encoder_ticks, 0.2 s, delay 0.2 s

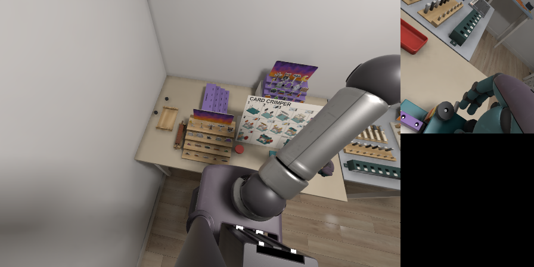R joints 33 51 -20 121 35 -19 12, 284 -368 113, 0 0 -100, 1 -100 0, 28, tips 14 24 124, 24 67 125, 6 67 125, -10 40 66, -21 39 60. Torso joints 867. Base. Camera 2 164 880, 42 8 -90, 19 -98 0
2422,2627,1824,3420,2447,1828,2180,28,14,24,124,24,67,125,6,67,125,-10,40,66,-21,39,60,867,0,0,2048

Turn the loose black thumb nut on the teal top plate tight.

2515,2608,1867,3490,2346,1750,2215,26,15,26,124,24,68,125,6,67,125,-10,40,66,-22,39,60,867,0,0,2048
